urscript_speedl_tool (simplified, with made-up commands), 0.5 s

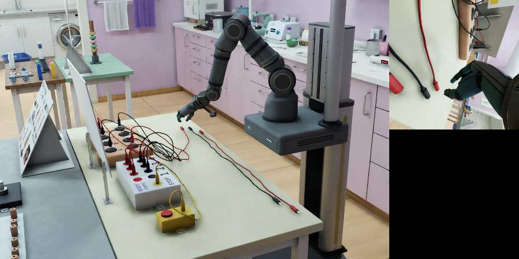R -76 642 1916, -21 74 63, -95 0 -31, 10, tips 12 23 105, 13 55 105, 6 36 62. Base. Camera 1456, -1 34 94, 100 4 0

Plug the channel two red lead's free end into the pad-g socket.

speedl(in_tool([0.000, 0.002, 0.001, 0.00, 0.00, 0.00]), a=5)
rq_move(223)
set_thumb([0.000, 0.000, 0.000])
set_index([0.000, 0.000, 0.000])
set_middle([0.000, 0.000, 0.000])
set_base([0.000, 0.000, 0.000])
